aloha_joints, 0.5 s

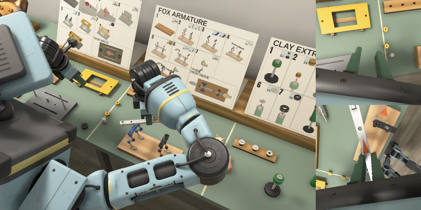R joints 135 55 -90 119 -77 96 121, 439 -242 177, 0 0 -100, -83 -56 0, 13. L joints 121 35 -78 121 -105 90 64, 487 91 173, 39 -14 -91, -35 -94 -1, 30. Torso joints 362. Base. Camera -91 -595 991, 56 33 -76, 48 -87 -3
[2.117, 0.611, -1.363, 2.117, -1.832, 1.579, 1.121, 0.27, 2.351, 0.952, -1.578, 2.073, -1.349, 1.673, 2.114, 0.12, 0.362, 0.000, 0.000, 0.000]

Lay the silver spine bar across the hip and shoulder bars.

[2.118, 0.611, -1.362, 2.117, -1.831, 1.579, 1.121, 0.27, 2.378, 0.993, -1.617, 2.145, -1.347, 1.645, 2.685, 0.00, 0.362, 0.000, 0.000, 0.000]
